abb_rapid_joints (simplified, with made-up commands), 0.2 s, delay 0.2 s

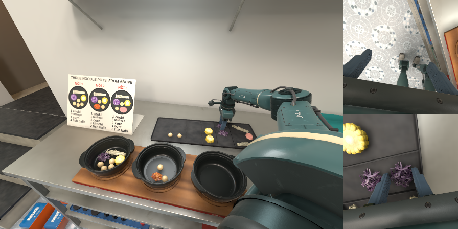R joints 75 74 -97 49 -79 70 -71, 403 -664 21, 2 -1 -100, 71 -71 2, 44. L joints 104 47 -94 88 -80 97 -139, 508 259 242, 0 0 -100, 0 -100 0, 110. Torso joints 381. Base. Head -38 35. Camera 99 -54 526, 65 -51 -57, -62 -79 0
T_ROB_R: MoveAbsJ [74.6,73.5,-97.2,49.4,-78.6,69.6,-70.9], v10, fine, tool0;
T_ROB_R: g_MoveTo 43.7;
T_ROB_L: MoveAbsJ [104.3,46.6,-93.8,87.5,-80.5,96.9,-138.8], v10, fine, tool0;
T_ROB_L: g_MoveTo 110.0;
Set_torso [380.6];
Set_base [0.0,0.0,0.0];
Set_head [-38.1,34.9];

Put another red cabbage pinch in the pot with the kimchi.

T_ROB_R: MoveAbsJ [73.9,73.2,-97.2,48.7,-77.9,69.1,-71.4], v20, fine, tool0;
Set_base [0.1,-0.1,0.0];
